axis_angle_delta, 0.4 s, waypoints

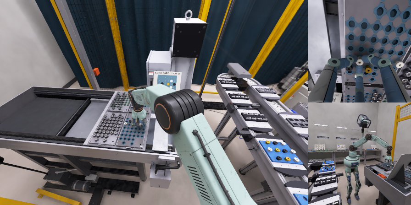R 532 314 0, 0 0 -100, 47 88 0, 13, tips 0 -14 145, 12 7 145, -13 7 145. Base. Camera 54 211 626, 75 1 -66, 2 -100 0

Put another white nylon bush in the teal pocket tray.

position: 0.0 0.0 0.4; gripper: 2.4; thumb: 0.0 -0.7 0.0; index: 0.6 0.3 0.0; middle: -0.6 0.4 0.0
base: 0.0 0.0 0.0
